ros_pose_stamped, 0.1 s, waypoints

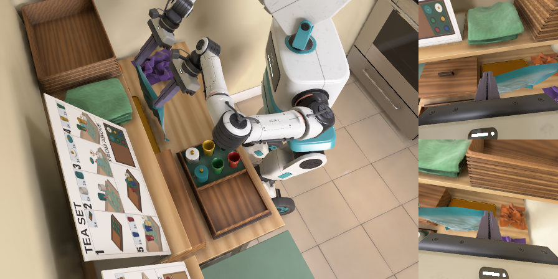R 617 -108 287, 66 24 -71, 35 -94 0, 2. L 542 94 288, 66 24 -71, 35 -94 1, 2. Base. Camera 435 778 1230, -5 -49 -87, -100 6 3
right_pose: {position: {x: 0.6165, y: -0.1076, z: 0.2874}, orientation: {x: -0.910, y: -0.163, z: -0.374, w: 0.067}}
right_gripper: {position: 0.0017}
left_pose: {position: {x: 0.5416, y: 0.0943, z: 0.2878}, orientation: {x: -0.911, y: -0.164, z: -0.374, w: 0.064}}
left_gripper: {position: 0.0016}
base: {forward: 0.0000, left: 0.0000, turn_left: 0.000}

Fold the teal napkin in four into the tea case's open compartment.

right_pose: {position: {x: 0.6164, y: -0.1079, z: 0.2872}, orientation: {x: -0.912, y: -0.162, z: -0.371, w: 0.065}}
right_gripper: {position: 0.0029}
left_pose: {position: {x: 0.5423, y: 0.0950, z: 0.2878}, orientation: {x: -0.911, y: -0.164, z: -0.374, w: 0.065}}
left_gripper: {position: 0.0022}
